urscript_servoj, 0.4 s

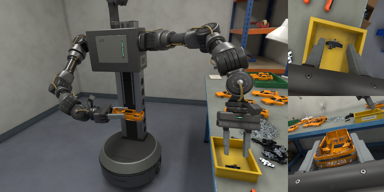R joints 52 1 -71 65 -28 33 -140, 494 220 84, -17 98 4, 99 17 0, 55. L joints 100 58 -126 54 -43 18 -80, 634 658 66, 43 1 -90, 4 -100 0, 42. Torso joints 630. Camera 1103 530 424, -88 -30 -36, -30 95 -5
servoj([0.8992, 0.0227, -1.2385, 1.1389, -0.4880, 0.5703, -2.4501]) # right
rq_move(128) # right
servoj([1.7402, 1.0064, -2.2020, 0.9445, -0.7455, 0.3150, -1.4015]) # left
rq_move(158) # left
set_torso([0.630])

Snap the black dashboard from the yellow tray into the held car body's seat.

servoj([0.8992, 0.0223, -1.2384, 1.1384, -0.4877, 0.5715, -2.4504]) # right
rq_move(151) # right
servoj([1.7315, 1.0062, -2.2001, 0.9461, -0.7345, 0.3101, -1.3995]) # left
